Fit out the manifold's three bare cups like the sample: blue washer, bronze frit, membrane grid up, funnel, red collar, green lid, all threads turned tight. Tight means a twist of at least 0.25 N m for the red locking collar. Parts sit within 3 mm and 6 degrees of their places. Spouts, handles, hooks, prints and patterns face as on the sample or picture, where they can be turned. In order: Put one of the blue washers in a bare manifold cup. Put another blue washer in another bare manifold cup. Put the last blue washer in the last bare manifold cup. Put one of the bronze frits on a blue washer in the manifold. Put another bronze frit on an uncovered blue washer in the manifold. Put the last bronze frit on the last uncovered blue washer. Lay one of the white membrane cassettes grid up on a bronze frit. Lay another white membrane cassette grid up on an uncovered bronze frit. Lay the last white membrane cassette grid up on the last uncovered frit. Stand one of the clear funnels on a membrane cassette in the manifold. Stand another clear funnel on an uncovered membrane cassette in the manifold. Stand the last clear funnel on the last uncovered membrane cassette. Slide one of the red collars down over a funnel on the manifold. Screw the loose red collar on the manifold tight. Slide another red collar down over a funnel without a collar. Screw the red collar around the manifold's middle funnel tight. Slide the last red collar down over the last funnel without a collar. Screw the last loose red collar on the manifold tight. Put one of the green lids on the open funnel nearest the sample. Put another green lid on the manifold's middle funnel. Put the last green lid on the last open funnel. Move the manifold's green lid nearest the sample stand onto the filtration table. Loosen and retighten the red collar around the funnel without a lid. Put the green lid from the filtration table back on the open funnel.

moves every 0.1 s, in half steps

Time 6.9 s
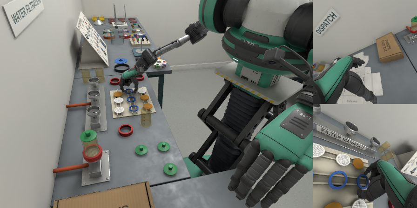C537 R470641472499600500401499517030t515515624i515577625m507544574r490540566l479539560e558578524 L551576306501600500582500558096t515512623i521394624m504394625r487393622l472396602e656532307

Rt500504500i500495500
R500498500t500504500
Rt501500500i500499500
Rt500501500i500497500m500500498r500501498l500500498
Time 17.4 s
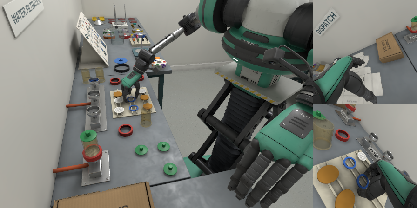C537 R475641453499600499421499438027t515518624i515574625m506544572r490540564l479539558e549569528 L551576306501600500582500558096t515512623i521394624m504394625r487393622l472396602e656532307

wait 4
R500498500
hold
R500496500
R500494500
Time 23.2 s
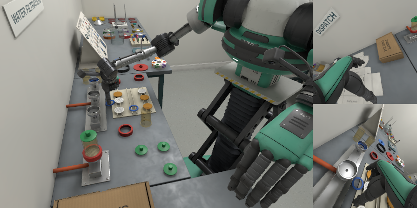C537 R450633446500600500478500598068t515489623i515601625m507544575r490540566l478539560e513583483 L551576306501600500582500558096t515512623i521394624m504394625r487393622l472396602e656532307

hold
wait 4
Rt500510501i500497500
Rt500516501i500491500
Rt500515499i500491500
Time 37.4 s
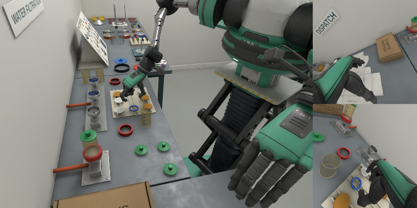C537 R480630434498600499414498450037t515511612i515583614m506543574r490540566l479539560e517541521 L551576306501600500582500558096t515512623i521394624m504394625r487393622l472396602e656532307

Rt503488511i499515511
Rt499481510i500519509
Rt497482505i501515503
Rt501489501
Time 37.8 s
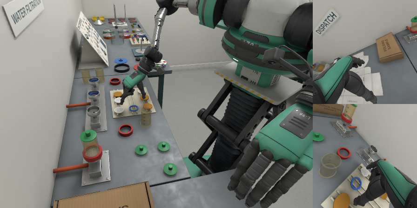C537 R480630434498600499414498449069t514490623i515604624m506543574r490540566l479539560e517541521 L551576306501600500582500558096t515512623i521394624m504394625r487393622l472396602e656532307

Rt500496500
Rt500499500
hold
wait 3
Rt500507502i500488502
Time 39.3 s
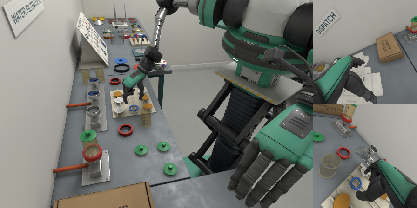C537 R480630434498600499414498449037t515509625i515579626m506543574r490540566l479539559e517541521 L551576306501600500582500558096t515512623i521394624m504394625r487393622l472396602e656532307

Rt500502500l499500500
Rl500500501
hold
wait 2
R500516500
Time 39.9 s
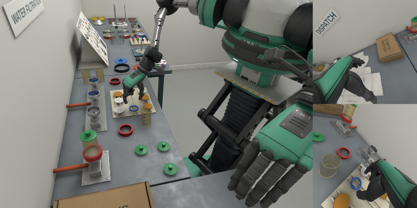C537 R480630434498600499414498449036t515511624i515582625m506543574r490540566l479539560e517541521 L551576306501600500582500558096t515512623i521394624m504394625r487393622l472396602e656532307

R500532498
R502540498
R502538498
R500532498
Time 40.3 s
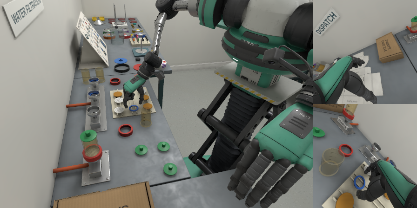C537 R480637434498600499414498449036t515511624i515582625m506543574r490540566l479539560e517547520 L551576306501600500582500558096t515512623i521394624m504394625r487393622l472396602e656532307

R500524500
R500514500
R500508500
R500504500
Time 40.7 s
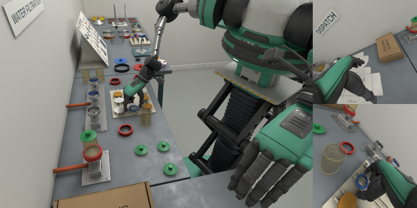C537 R480641434498600499414498449036t515511624i515582625m506543574r490540566l479539560e517550520 L551576306501600500582500558096t515512623i521394624m504394625r487393622l472396602e656532307

R500502500500502498500
hold
R500498500500500500500
hold
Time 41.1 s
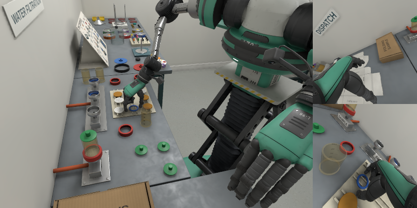C537 R480641434499600499413499450036t515511624i515582625m506543574r490540566l479539560e517550520 L551576306501600500582500558096t515512623i521394624m504394625r487393622l472396602e656532307

hold
Rt500503500i500497500
R500500500t500505500i500495500
Ri500495500
Rt500504500i500495500
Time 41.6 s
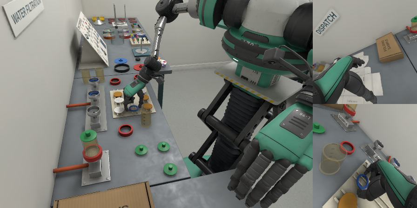C537 R480641434499600499414498450030t515515624i515577625m506543574r490540566l479539560e517550520 L551576306501600500582500558096t515512623i521394624m504394625r487393622l472396602e656532307

Rt500504500i500495500
Rt500504500
Rt500501500i500499500
Rt500502500i500497500m500500499r500500499l500500498
Rt500503499i500496499m500500498r500500498
Rm500500498r500500497l500500498
Ri500496499m500500498l500500498
hold
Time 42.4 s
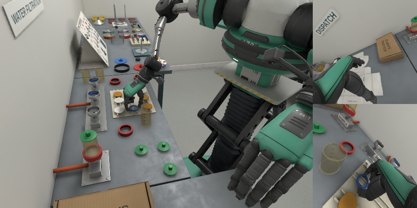C537 R480641434499600499414498450026t515517624i515573625m506543571r490540563l479539557e517550520 L551576306501600500582500558096t515512623i521394624m504394625r487393622l472396602e656532307

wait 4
R500498500
R500496500
R500494500
R500488500
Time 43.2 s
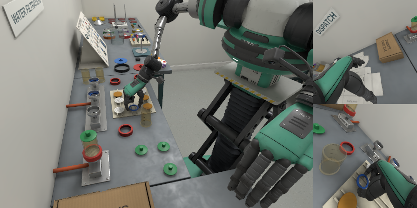C537 R480640434499600499414499450026t515517624i515573625m506543571r490540563l478539557e517550520 L551576306501600500582500558096t515512623i521394624m504394625r487393622l472396602e656532307

R498480498
R481464491
R463452480
R442446468
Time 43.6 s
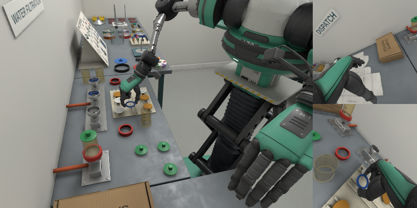C537 R475633431498600499413498450026t515517624i515573625m506543571r490540563l478539557e517548520 L551575306501600500582500558096t515512623i521394624m504394625r487393622l472396602e656532307

R427448459e480520477
R419448455
R417448453
R419448453
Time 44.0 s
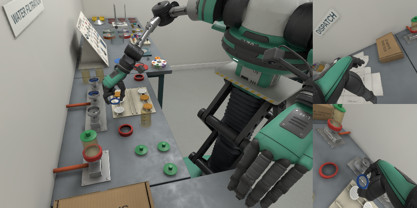C537 R459622422499600500414499450026t515517624i515573625m506543571r490540563l478539557e512553513 L551576306501600500582500558096t515512623i521394624m504394625r487393622l472396602e656532307

R417448455
R423452457
R429460460
R444478470
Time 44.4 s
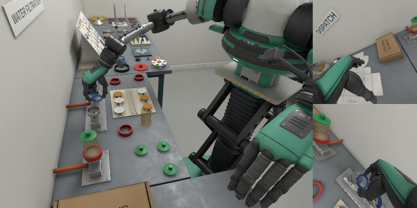C537 R444613413499600499414499450026t515517624i515573625m506543571r490540563l478539557e507560502 L551576306501600500582500558096t515512623i521394624m504394625r487393622l472396602e656532307

R461494480
R481502489
hold
hold
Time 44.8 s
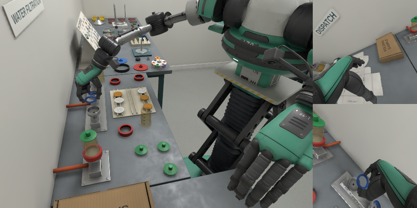C537 R440614411499600499413499450026t515517624i515573625m506543571r490540563l478539557e505562498 L551576306501600500582500558096t515512623i521394624m504394625r487393622l472396602e656532307

R502500502498500500500
hold
hold
R500512498
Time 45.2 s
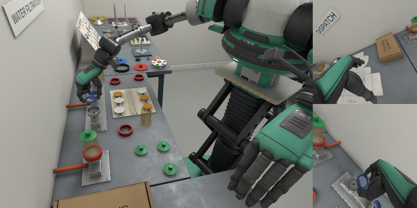C537 R440614411499600499414498450026t515517624i515573625m506543571r490540563l478539557e505562498 L551576306501600500582500558096t515512623i521394624m504394625r487393622l472396602e656532307

R502526496
R504534496
R504532496502500502500
R502526498
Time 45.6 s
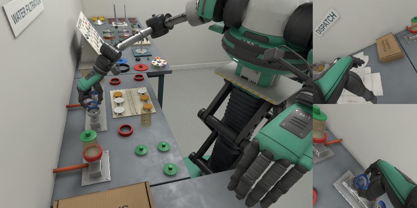C537 R441620410498600500414498450026t515517624i515573625m506543571r490540563l478539557e505564497 L551576306501600500582500558096t515512623i521394624m504394625r487393622l472396602e656532307

R500518500500500500500
R500512500
R500510500
hold
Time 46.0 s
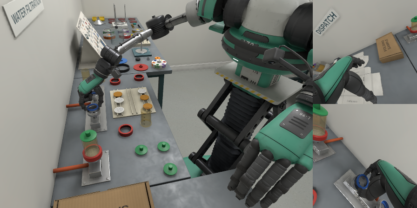C537 R441623410499600499414498450026t515517624i515573625m506543571r490540563l478539557e506565496 L551576306501600500582500558096t515512623i521394624m504394625r487393622l472396602e656532307

hold
hold
Rt499502500i500498500
Rt500501500i500499500
Rt500499500i500501500
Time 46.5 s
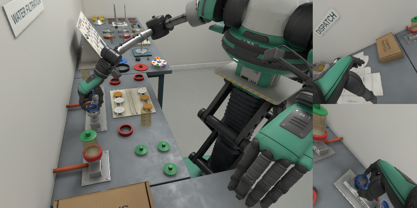C537 R441623410499600499414498450027t515517624i515574625m506543571r490540563l478539557e506565496 L551576306501600500582500558096t515512623i521394624m504394625r487393622l472396602e656532307

Rt500498500i500502500
Rt500497500i500503500
Rt500497500i500503500
Rt500499500i500504500m500500501r500500501l500500501
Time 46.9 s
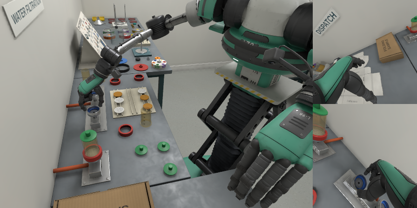C537 R441623410499600499414498450031t515514624i515577625m506543571r490540563l478539557e506565496 L551576306501600500582500558096t515512623i521394624m504394625r487393622l472396602e656532307

Rm500500502r500500502l500500502
Rm500500503
Rr500500502
Rl501500501
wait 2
R502488500t500498500i500502500e496488504
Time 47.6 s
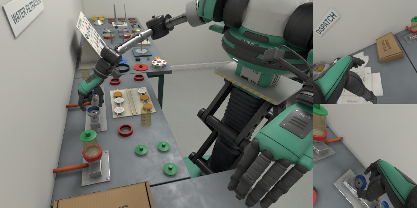C537 R441623410499600499414498450032t515514624i515579625m506543574r491540566l479539559e506565496 L551576306501600500582500558096t515512623i521394624m504394625r487393622l472396602e656532307

R506478504500498500500
R527470512500496500500
R552474525500494500500
R575488537500492500500
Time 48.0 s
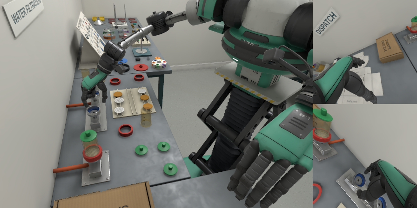C537 R446618412498600499415498448035t515513624i515581625m506543574r491540566l479539559e507561502 L551576306501600500582500558096t515512623i521394624m504394625r487393622l472396602e656532307

R587504545500490500500
R595516546500490498500
R597518546500490498500
R597520546500490498500
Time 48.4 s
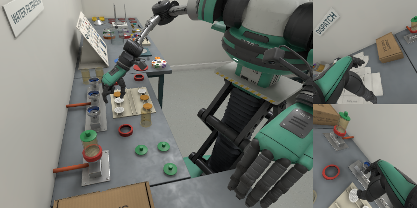C537 R464620422498600499418498442035t515512624i515581625m506543574r491540566l479539559e513551515 L551576306501600500582500558096t515512623i521394624m504394625r487393622l472396602e656532307

R597520546500490500500
R595520548502490500500
R595520546502490498500
R589522544500490498500
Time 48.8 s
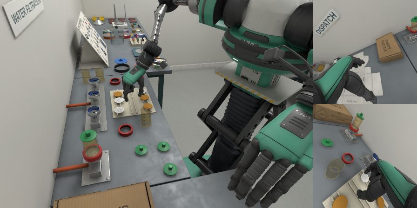C537 R484624432498600499423498437035t515512624i515581625m506543574r491540566l479539559e518536522 L551576306501600500582500558096t515512623i521394624m504394625r487393622l472396602e656532307

R581524539500492498500
R558526528500494498500
R535524518500496498500
R517516509
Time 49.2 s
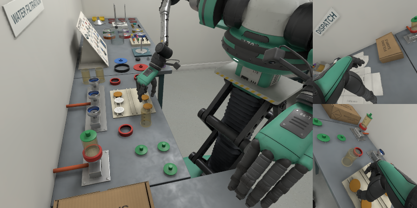C537 R496629438499600499426498433035t515512624i515581625m506543574r491540566l479539559e520530524 L551576306501600500582500558096t515512623i521394624m504394625r487393622l472396602e656532307

R506506504500498500500
hold
hold
R498516498
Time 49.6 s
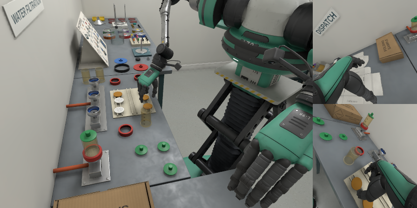C537 R497630438499600499426498432035t515512624i515581625m506543574r491540566l479539559e520530524 L551576306501600500582500558096t515512623i521394624m504394625r487393622l472396602e656532307

R498532498
R498542500
R500538500
R500532500
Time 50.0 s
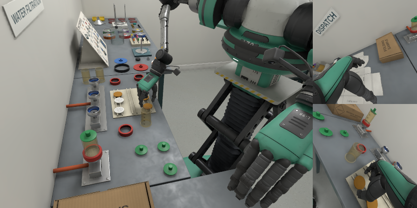C537 R497637438499600499426498432035t515512624i515581625m506543574r491540566l479539559e519537523 L551576306501600500582500558096t515512623i521394624m504394625r487393622l472396602e656532307

R500524500
R500514500
R500508500
R500504500
